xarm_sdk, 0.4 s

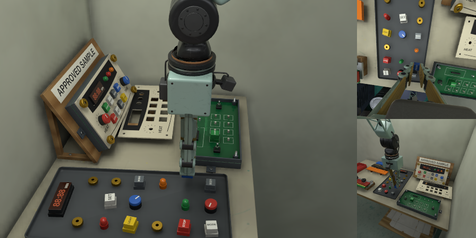R 755 64 79, 1 0 -100, 3 -100 0, 20. Base. Camera 707 673 604, 10 -83 -56, -99 -12 0
arm.set_servo_cartesian([755.3, 64.2, 79.0, 179.8, -0.6, 1.9])
arm.set_gripper_position(99)
base.move(0.0, 0.0, 0.0)

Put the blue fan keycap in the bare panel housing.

arm.set_servo_cartesian([738.4, -18.1, 99.8, 180.1, 0.1, -27.1])
arm.set_gripper_position(52)
